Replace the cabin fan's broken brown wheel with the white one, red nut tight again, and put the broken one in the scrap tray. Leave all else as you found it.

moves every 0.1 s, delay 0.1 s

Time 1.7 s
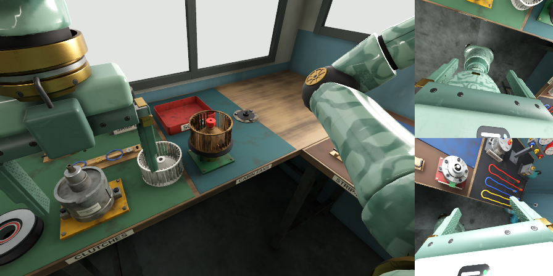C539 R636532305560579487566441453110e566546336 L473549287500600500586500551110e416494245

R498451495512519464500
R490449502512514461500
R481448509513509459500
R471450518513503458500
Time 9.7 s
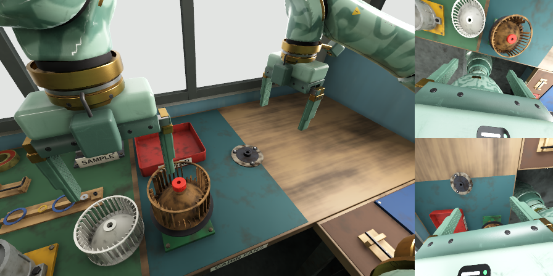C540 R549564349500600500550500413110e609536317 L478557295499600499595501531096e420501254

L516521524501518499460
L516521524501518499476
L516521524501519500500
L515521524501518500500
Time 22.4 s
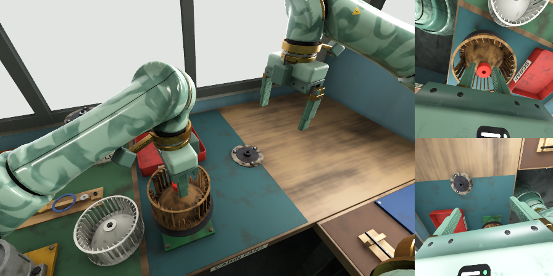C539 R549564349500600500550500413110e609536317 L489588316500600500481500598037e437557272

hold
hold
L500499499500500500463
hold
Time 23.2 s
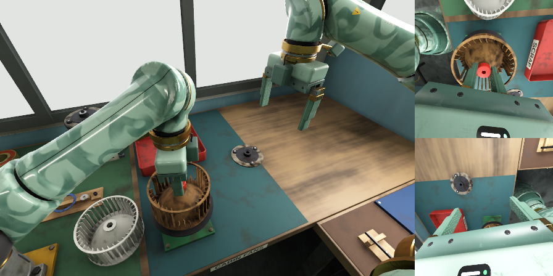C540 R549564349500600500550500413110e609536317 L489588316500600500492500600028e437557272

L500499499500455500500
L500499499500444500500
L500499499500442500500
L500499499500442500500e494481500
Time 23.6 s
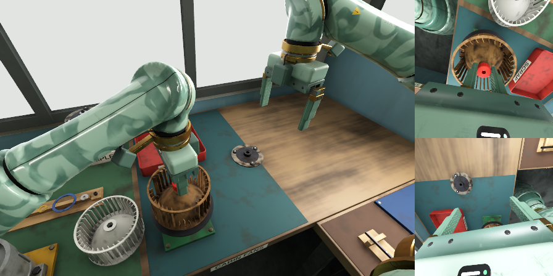C539 R549564349500600500550500413110e609536317 L489588316500600501435499576028e434550273

L500499500499442500500
L500499500499442500500
L500499500500442499500
L500499500500442499500
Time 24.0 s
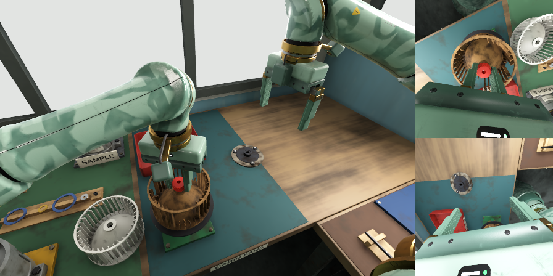C539 R549564349500600500550500413110e609536317 L489588316499600501400499503028e432541273

L500500500500442499500
L500500500500442499500
L500500500500442499500
L500500500500442499500
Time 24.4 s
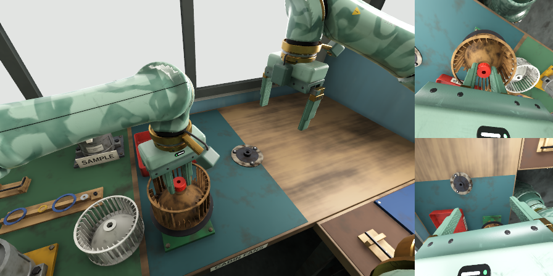C539 R549564349500600500550500413110e609536317 L489588316499600501439500421028e433532272

L500500500500442499500
L500500499500442499500
L500500499500442499500
L500500499500442499500
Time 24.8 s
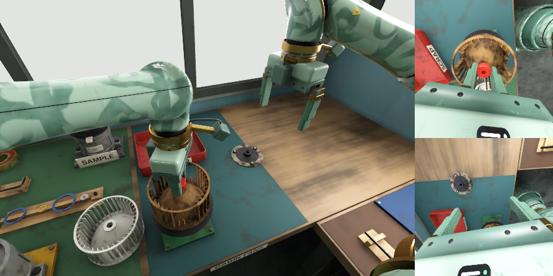C539 R549564349500600500550500413110e609536317 L489588316499600500507500400028e434523270

L499500499500442499500
L499500499500442499500
L499500499500442500500e507485496
L500500499500442500500e504493498
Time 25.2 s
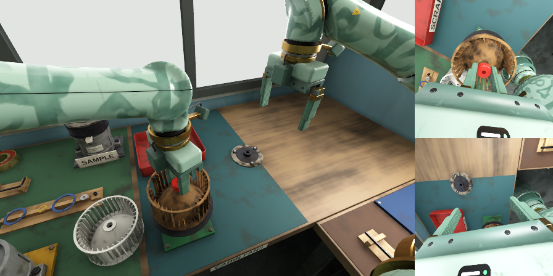C539 R549564349500600500550500413110e609536317 L489588316500600501579501439028e437516269

L500500499500442499500e499500500
L500500499500442499500e499499499
L500500499500442499500e500500500
L500500499500442499500e499499499
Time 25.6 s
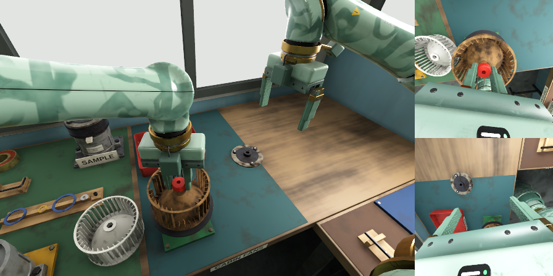C539 R549564348500600500550500413110e609536317 L489587316499600501596501528028e438514268

L500500499500442499500e498501500
L500500499500442499500e498500499
L500500499500442499500
L500500499501442499500
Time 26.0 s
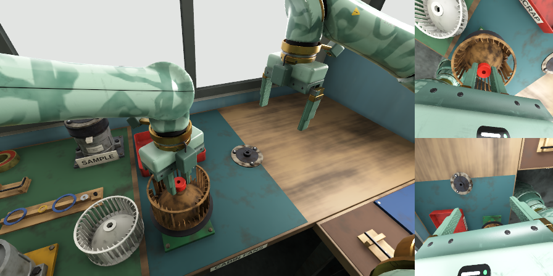C539 R549564349500600500550500413110e609536317 L489587316499600500553500585028e439513268

L500500499501445499500
L500500499501465499500
L500500499501486499500
hold
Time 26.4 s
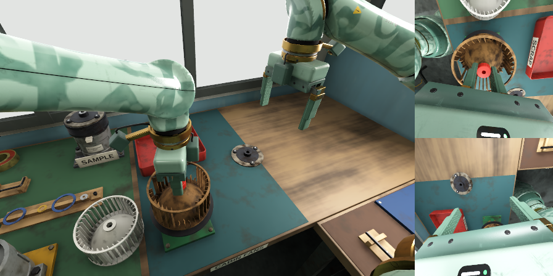C540 R549564348500600500550500413110e609536317 L490587316500600500493500600028e443508266

hold
L500500499501501500510
L500500499501501500509
hold
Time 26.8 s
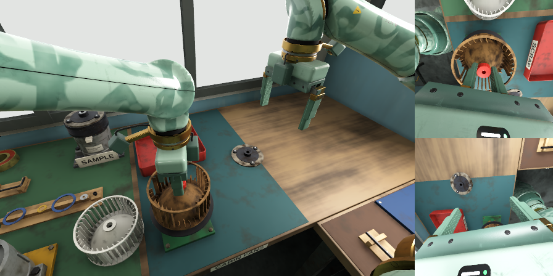C540 R549564348500600500550500413110e609536317 L490587315500600500492500600038e443508266

hold
L500499500500504500500
L500499500500523500500
L500500500500545500500
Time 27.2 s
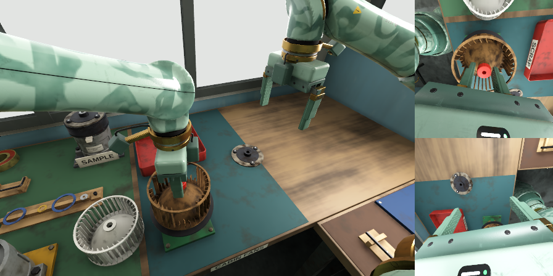C539 R549564348500600500550500413110e609536317 L490587316500600501498499600037e442509267

L500500500500556500500
L500500499500558501500
L500499499500558501500
L500499499500558500500
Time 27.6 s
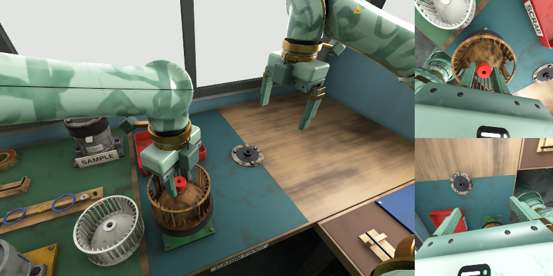C540 R549564348500600500550500413110e609536317 L490587316500600500570500572037e436518269

L500500500500558500500
L500500500500558500500
L501500500501558501500
L501500499501558501500
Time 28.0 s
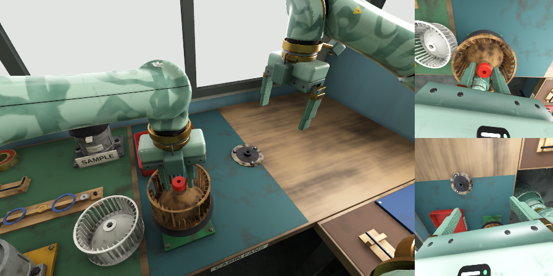C540 R549564348500600500550500413110e609536317 L489587316500600501599500486037e433528271

L501500499500558500500
L500499499500557500500
L500500499500557501500
L500500499501558501500
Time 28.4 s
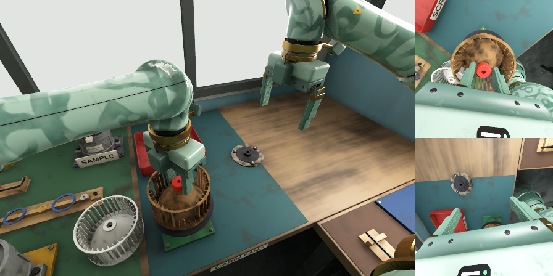C540 R549564348500600500550500413110e609536317 L490587316500600501565500424037e432536272

L500500499500558500500
L500499500500558500500
L500500500501558501500e505523501
L501500499501558501500
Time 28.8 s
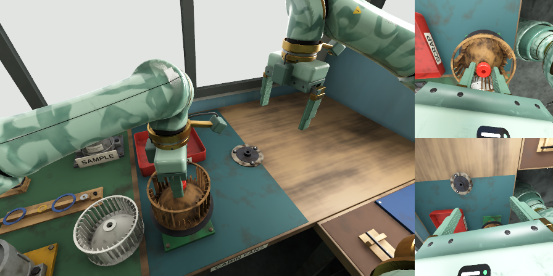C540 R549564348500600500550500413110e609536317 L489587316500600500486500401037e433545273

L501500499500558500500
L500500500500558500500
L499500500501558500500
L500499499501558501500e502506500
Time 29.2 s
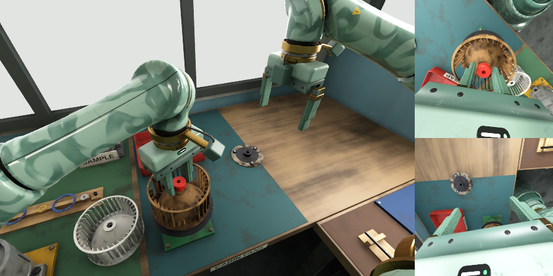C540 R549564349500600500550500413110e609536317 L489588316500600500417500444037e435553273

L500499499501558501500e500498500
L500499500501558500500e500498500
L500500500500557500500e499500499
L500500499500558500500e499498500
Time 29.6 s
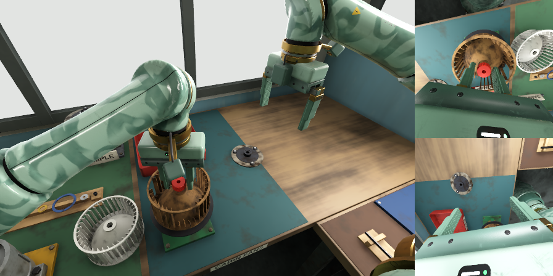C539 R549564349500600500550500413110e609536317 L489588316500600501403500524037e435553273

L500499499501558500500e499501500
L500499499501558500500e501503500
L500500500500558501500
L500500500500554501500
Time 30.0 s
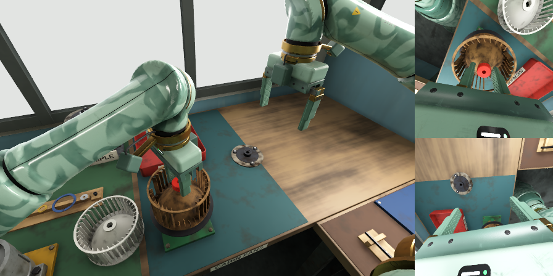C539 R549564349500600500550500413110e609536317 L489588316500600501462499592037e436554273

L500500499500535500500
hold
L500499499500502500500
L500500500500500500463
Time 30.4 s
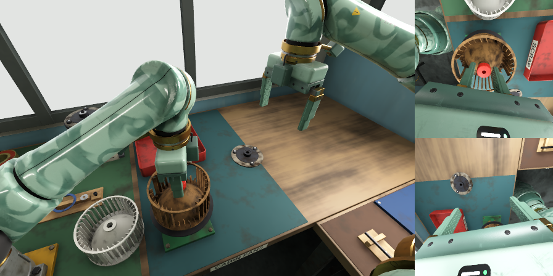C540 R549564349500600500550500413110e609536317 L489588316500600500492500600037e437557272

hold
hold
hold
L501500499500496500500
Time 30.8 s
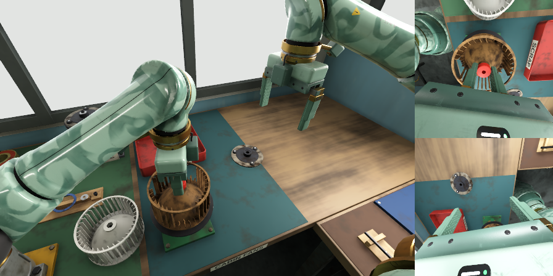C539 R549564349500600500550500413110e609536317 L489588316500600500492500600028e437557273

L501500499500477500500
L501500499500456500500
L501500499500444500500
L500500500500442500500
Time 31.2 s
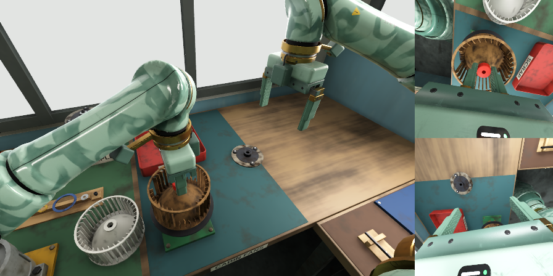C539 R549564349500600500550500413110e609536317 L489588316500600500435499576028e435551273

L500500500500442499500e493482500
L500500500500442499500
L500500500500442499500
L500500500500442499500
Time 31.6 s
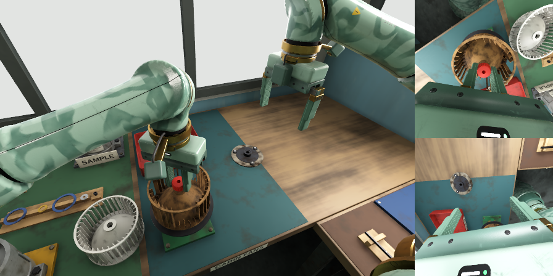C539 R549564349500600500550500413110e609536317 L489587316500600501401500513028e433543273

L500500500500442499500
L500500500500442499500
L500500500500442499500
L500500500500442499500
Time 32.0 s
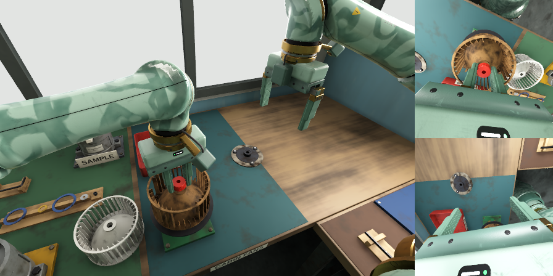C539 R549564349500600500550500413110e609536317 L489587316499600501424500435028e432534272

L500500500500442499500
L500500500500442499500
L500500500500442499500
L500501500500442499500
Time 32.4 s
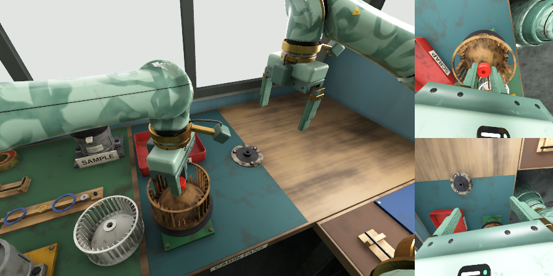C539 R549564349500600500550500413110e609536317 L490587316499600500497500400028e434525271

L499501499500442499500
L499501499500442499500
L499501499500442499500
L499501499500442500500e507487497
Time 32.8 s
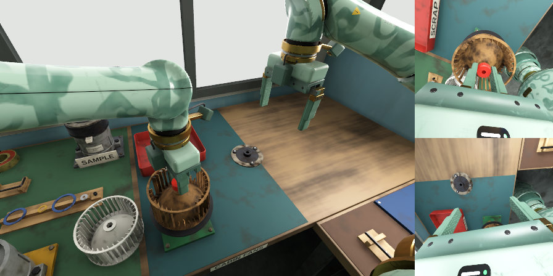C539 R549564349500600500550500413110e609536317 L489587316500600501572501431028e437516269

L499501499500442500500e503495499
L500501499500442499500e499501500
L500501499500442499500e499501500
L500501499500442499500e499501500
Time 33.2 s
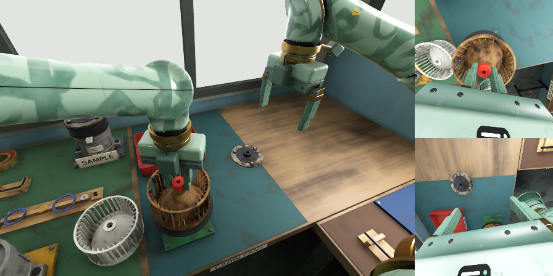C539 R549564349500600500550500413110e609536317 L490587316499600501600501508028e438515268

L500501499500442499500e498503501
L500501499500442499500e498500499
L500501499500442498500e499498499
L500501499500442498500
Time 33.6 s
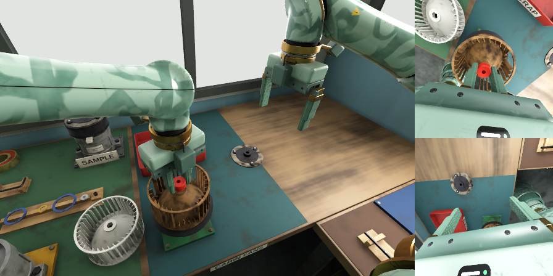C539 R549564349500600500550500413110e609536317 L489587316499600500561500579028e439514268

L500501499500442499500
L500501499500446499500
L500501499501465500500
hold
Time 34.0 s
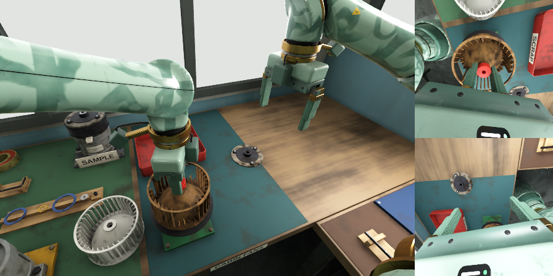C539 R549564349500600500550500413110e609536317 L489587316500600500494500600028e443508266

hold
hold
L500501499500501500510
L500501499500501500509
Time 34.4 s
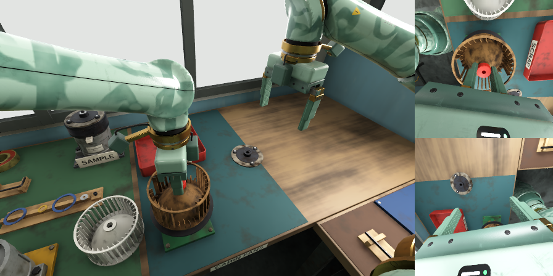C539 R549564349500600500550500413110e609536317 L489587316500600500492500600039e443508266

hold
hold
L501499499501513500500
L501499500501535500500
